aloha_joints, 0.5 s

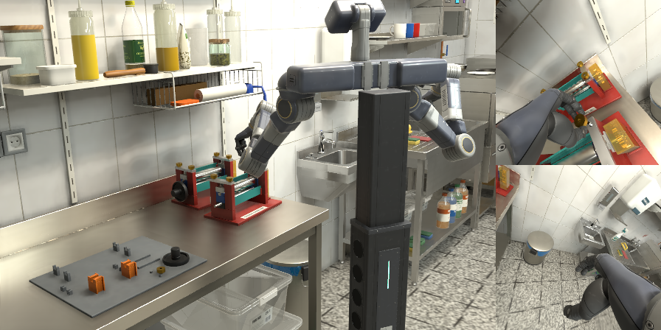R joints 99 52 -31 115 73 -115 -14, 283 -463 361, 0 0 -100, 100 1 0, 70, tips 15 4 124, 24 89 126, 6 89 125, -10 41 65, -22 39 59. L joints 22 45 -45 87 1 -98 54, 585 208 222, 0 0 -100, -83 -56 0, 17, tips 15 -31 124, 24 -64 125, 5 -62 125, -10 -43 56, -22 -42 51. Torso joints 786. Base. Camera -1493 930 768, 91 -32 -26, -34 -94 -3
[0.383, 0.780, -0.780, 1.514, 0.010, -1.704, 0.943, 0.18, 0.015, -0.031, 0.124, 0.024, -0.064, 0.125, 0.005, -0.062, 0.125, -0.010, -0.043, 0.056, -0.022, -0.042, 0.051, 1.727, 0.905, -0.545, 2.007, 1.280, -2.013, -0.245, 0.73, 0.015, 0.004, 0.124, 0.024, 0.089, 0.126, 0.006, 0.089, 0.125, -0.010, 0.041, 0.065, -0.022, 0.039, 0.059, 0.786, 0.000, 0.000, 0.000]

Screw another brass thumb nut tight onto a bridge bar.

[0.373, 0.762, -0.786, 1.491, -0.004, -1.671, 0.957, 0.02, 0.018, -0.054, 0.115, 0.021, -0.047, 0.119, 0.006, -0.053, 0.121, -0.010, -0.044, 0.055, -0.022, -0.042, 0.051, 1.726, 0.905, -0.545, 2.005, 1.280, -2.013, -0.246, 0.73, 0.015, 0.004, 0.124, 0.024, 0.089, 0.126, 0.006, 0.089, 0.125, -0.010, 0.041, 0.065, -0.021, 0.039, 0.059, 0.786, 0.000, 0.000, 0.000]
